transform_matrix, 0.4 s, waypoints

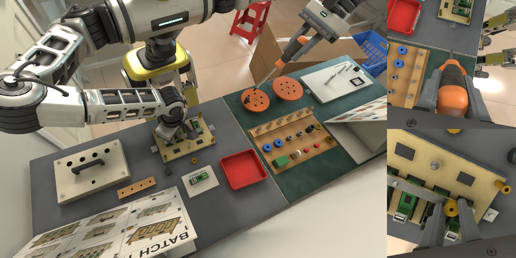R 329 -108 848, 0 0 -100, 54 -84 0, 19. L 350 271 1086, -4 -49 -87, -100 8 0, 29. Base. Camera 606 -212 1451, -40 26 -88, 48 88 5
right matrix: 0.845 0.535 -0.005 0.329 0.535 -0.845 0.001 -0.108 -0.004 -0.003 -1.000 0.848; gripper: 0.019
left matrix: -0.071 -0.997 -0.041 0.350 -0.865 0.082 -0.494 0.271 0.496 0.001 -0.868 1.086; gripper: 0.029
base: 0.000 0.000 0.000

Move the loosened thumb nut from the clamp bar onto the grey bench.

right matrix: 0.574 0.819 -0.005 0.329 0.819 -0.574 -0.001 -0.108 -0.003 -0.004 -1.000 0.852; gripper: 0.000
left matrix: -0.071 -0.997 -0.042 0.350 -0.865 0.082 -0.495 0.271 0.497 0.001 -0.868 1.086; gripper: 0.001
